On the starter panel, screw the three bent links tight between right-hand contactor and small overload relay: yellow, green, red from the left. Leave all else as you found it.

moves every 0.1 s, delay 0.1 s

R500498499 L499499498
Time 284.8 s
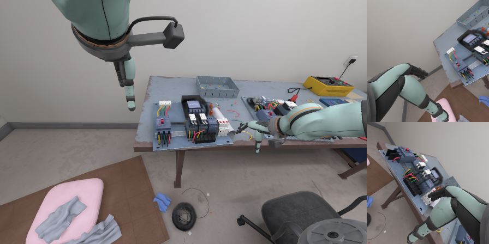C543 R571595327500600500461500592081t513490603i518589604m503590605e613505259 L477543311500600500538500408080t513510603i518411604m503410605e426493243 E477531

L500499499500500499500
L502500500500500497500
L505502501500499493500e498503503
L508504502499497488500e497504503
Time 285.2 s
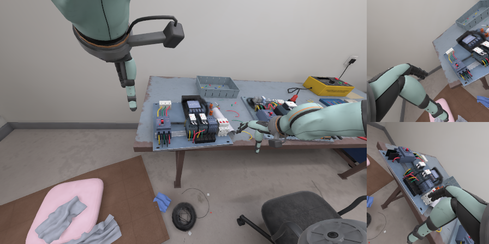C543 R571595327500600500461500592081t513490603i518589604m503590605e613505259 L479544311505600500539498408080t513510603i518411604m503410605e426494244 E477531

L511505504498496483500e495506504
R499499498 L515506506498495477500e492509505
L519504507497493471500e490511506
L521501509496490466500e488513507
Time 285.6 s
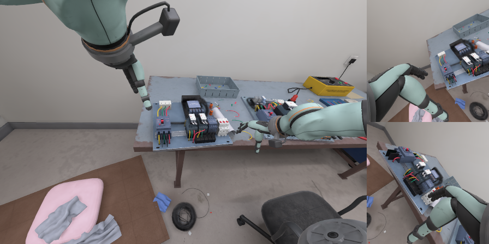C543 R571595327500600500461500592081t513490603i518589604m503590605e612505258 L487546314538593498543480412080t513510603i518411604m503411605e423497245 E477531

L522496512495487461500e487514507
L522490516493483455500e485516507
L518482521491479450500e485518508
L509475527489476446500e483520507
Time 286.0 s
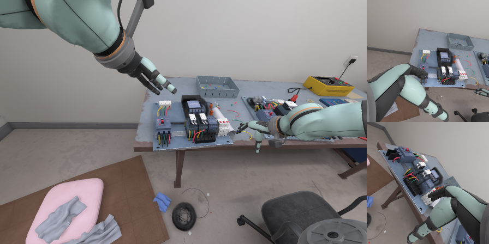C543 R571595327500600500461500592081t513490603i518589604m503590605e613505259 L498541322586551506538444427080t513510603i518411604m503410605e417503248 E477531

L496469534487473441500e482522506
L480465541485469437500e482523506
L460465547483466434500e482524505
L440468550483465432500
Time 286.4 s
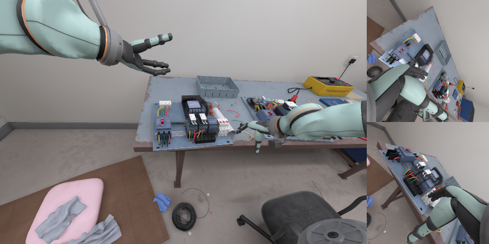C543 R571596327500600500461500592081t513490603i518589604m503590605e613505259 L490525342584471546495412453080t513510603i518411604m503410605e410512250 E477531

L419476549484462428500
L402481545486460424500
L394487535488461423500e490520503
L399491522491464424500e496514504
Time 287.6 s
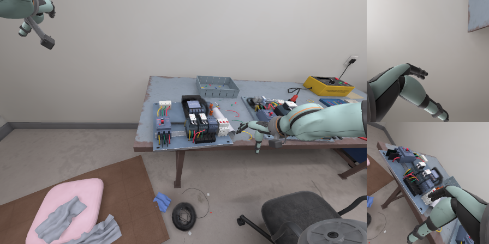C543 R571595327500600500461500592081t513490603i518589604m503590605e613505258 L405526357435569532491534406080t513510603i518411604m503410605e406522254 E477531

L490522475486485471500e501500500
L491521474484488476500
L492517475484491481500
L493514477486494485500
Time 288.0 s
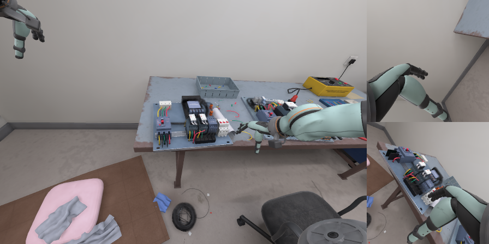C543 R571596327500600500461500592081t513490603i518589604m503590605e613505259 L402537346462592503518511402080t513510603i518411604m503410605e405523254 E477531

L495511479488496488500
L496508483490497492500
L497504487493498494500
L499502492496499496500
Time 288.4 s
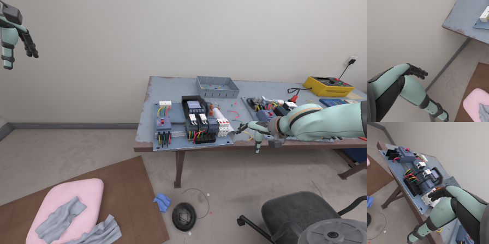C543 R571596327500600500461500592081t513490603i518589604m503590605e613505259 L401541338475596488523493403080t513510603i518411604m503410605e404523253 E477531

hold
L500499498499500500500
hold
hold
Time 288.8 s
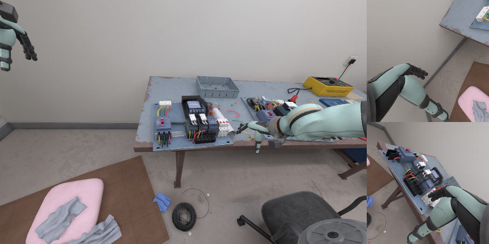C543 R571596327500600500461500592081t513490603i518589604m503590605e613505259 L401542338477596486523491403080t513510603i518411604m503410605e405523253 E477531

hold
hold
L499498497
L499497496
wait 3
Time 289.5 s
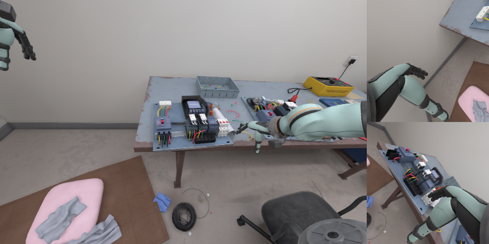C543 R571596327500600500461500592081t513490603i518589604m503590605e613505259 L401541337477596486523491403080t513510603i518411604m503410605e404523253 E477531

R500498500
R499497504501500501500
R497495512503501502500e508512507
R495492522504502503500e513520511
R492490531505502505500e516527517
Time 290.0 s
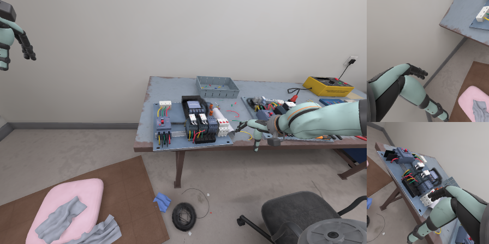C543 R570594331498600502462497593081t513490603i518589604m503590605e616509261 L401541337477596486523491403080t513510603i518411604m503410605e404523253 E477531

R489488540506502506500e517533523
R485485546507503508500e515539529
R478482550507504509500e510545536
R471480553506504510500
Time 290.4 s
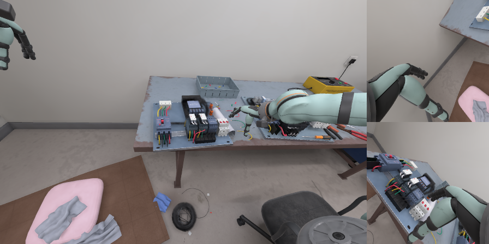C543 R564589350488599510467486593081t513490603i518589604m503590605e622525273 L401541337477596486523491403080t513510603i518411604m503410605e404523252 E477531

R462478553504503511500
R452476551502502511500e479547554
R442474546500501511500
R431472538498500510500
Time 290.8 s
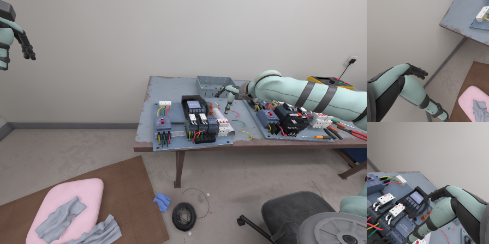C543 R545580373473595514473479594081t513490603i518589604m503590605e614544295 L401541337476596486523491403080t513510603i518411604m503410605e404523252 E477531

R423471528496498509500
R415470516495495507500
R411469504494493504500e424509539
R411469492494491502500e422501529
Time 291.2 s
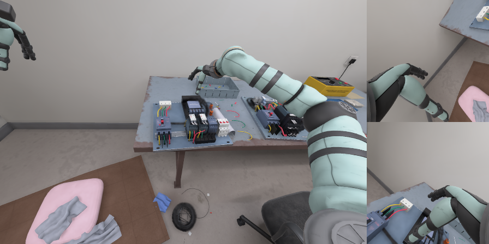C543 R511569384461592504470484594081t513490603i518589604m503590605e586551314 L401541337477596486523491403080t513510603i518411604m503410605e404523252 E477531

R414470481494490500500e423493519
R420471473495490498500e427489509
R429475467496490497500e433487502
R441479466497491496500e443486496
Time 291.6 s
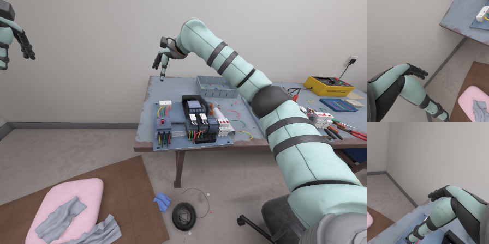C543 R476557375463592489456493589081t513490603i518589604m503590605e556546319 L401541337477596486523491403080t513510603i518411604m503410605e405522252 E477531

R453484468498493496500e454488493
R465488473498494497500e463490493
R476491480499496498500
R488495488500498499500
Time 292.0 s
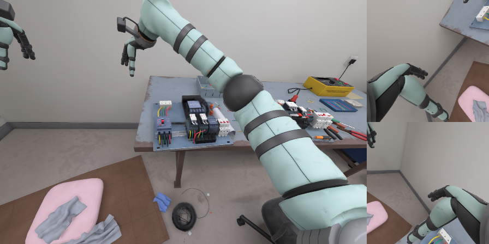C543 R457551362470594482446500584081t513490603i518589604m503590605e540541317 L401541337477596486523491403080t513510603i518411604m503410605e405522252 E477531

hold
R501498498500499500500
R502498499
hold
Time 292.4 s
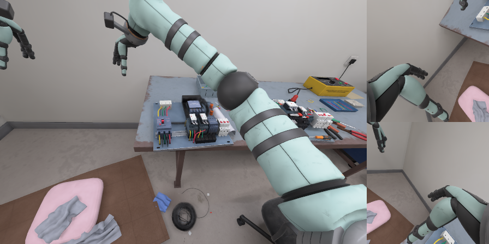C543 R454550360471594481445500583081t513490603i518589604m503590605e539540316 L401541337477596486523491403080t513510603i518411604m503410605e405522252 E477531

hold
hold
R502498498
R503497497
hold
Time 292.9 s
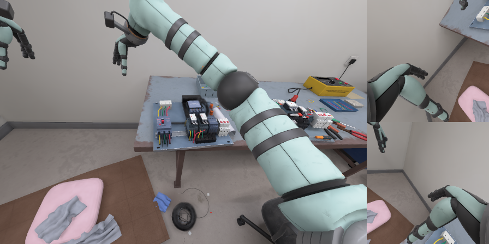C543 R455550360471594481445500583081t513490603i518589604m503590605e540540316 L401541337477596486523491403080t513510603i518411604m503410605e405522252 E477531

hold
hold
B500498497
B500492488
B501484474
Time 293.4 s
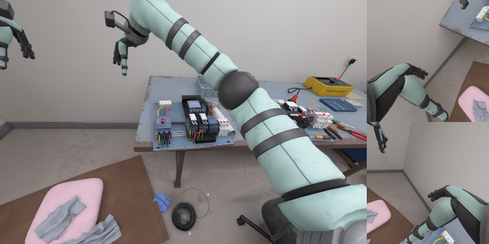C543 R455550360472594481445500583081t513490603i518589604m503590605e542540317 L401541337477596486523491403080t513510603i518411604m503410605e407522253 E477531

R506499501 B501475461
B501468450
B500462440
B500457432
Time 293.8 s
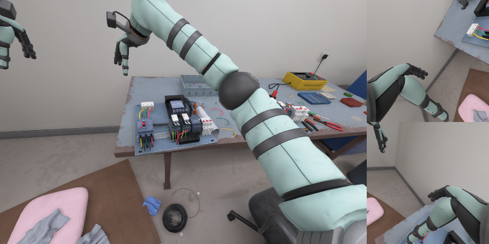C543 R456550361472594481445500584081t513490603i518589604m503590605e546541317 L402541337477596486523491403080t513510603i518411604m503410605e409522256 E477531

B500454428
B500454426
B500454427
B500455429
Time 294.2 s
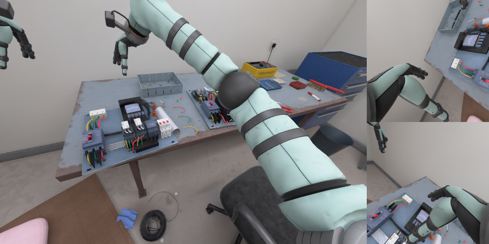C543 R455550360471594481445500583081t513490603i518589604m503590605e545540317 L401541337477596486523491403080t513510603i518411604m503410605e408522256 E477531

B500460436
B501466445
B501472455
B500479467
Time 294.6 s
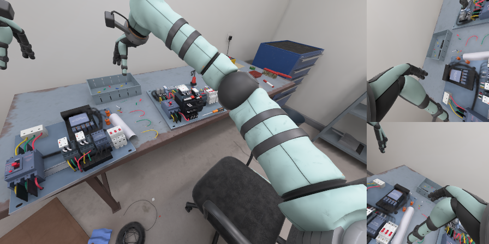C543 R455550360471594481445500583081t513490603i518589604m503590605e542540316 L401541336476596485523491403080t513510603i518411604m503410605e406522253 E477531

B500487480
hold
hold
hold
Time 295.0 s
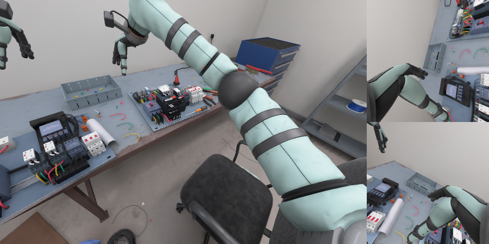C543 R454550360471594481445500583081t513490603i518589604m503590605e538540316 L400541336476596486523491403080t513510603i518411604m503410605e403522251 E477531

hold
hold
hold
B505498504
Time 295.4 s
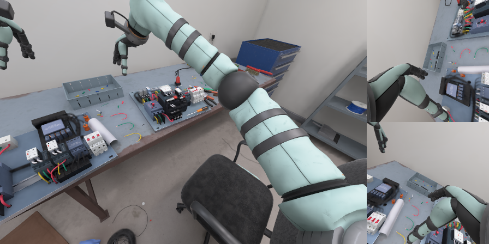C543 R455550360471594481445500583081t513490603i518589604m503590605e540540316 L401541337477596486523491403080t513510603i518411604m503410605e405522252 E477531

B517492514
B530487525
B538484531
B540483532
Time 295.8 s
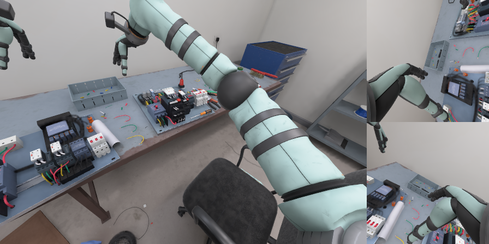C543 R454550361471594481445500583081t513490603i518589604m503590605e537541321 L400541338477596486523492403080t513510603i518411604m503410605e404523256 E477531

B534485528
B522490519
hold
hold
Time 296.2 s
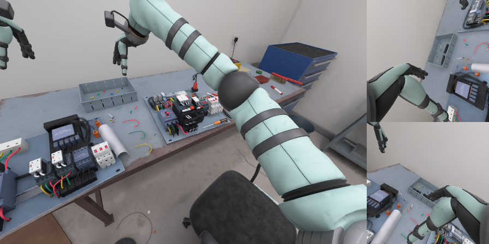C544 R455550359471594480445501584081t513490603i518589604m503590605e541540313 L401541336477596485523490403080t513510603i518411604m503410605e404521248 E477531

hold
hold
hold
hold
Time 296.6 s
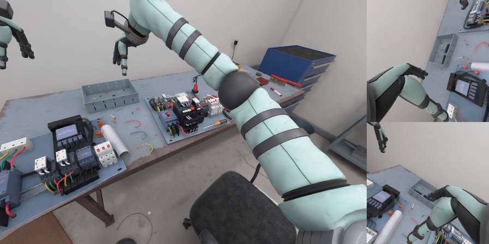C543 R455550361471594481445500583081t513490603i518589604m503590605e539541318 L401541337477596486523491403080t513510603i518411604m503410605e405523253 E477531

hold
hold
hold
hold
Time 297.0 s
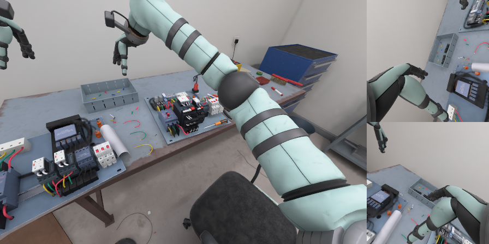C543 R455550360471594481445500583081t513490603i518589604m503590605e540540316 L401541336477596486523491403080t513510603i518411604m503410605e405522252 E477531

E499496
E494479
E486455
E481439
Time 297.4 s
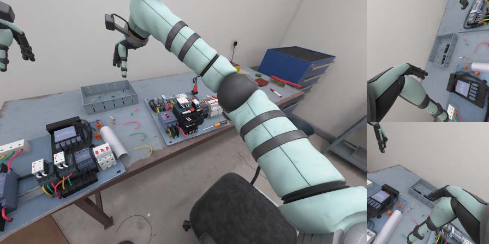C540 R453551359472594481444500583081t513490603i518589604m503590605e539542316 L400542335477596485524491403080t513510603i518411604m503410605e405523250 E476528

E482442
hold
hold
hold
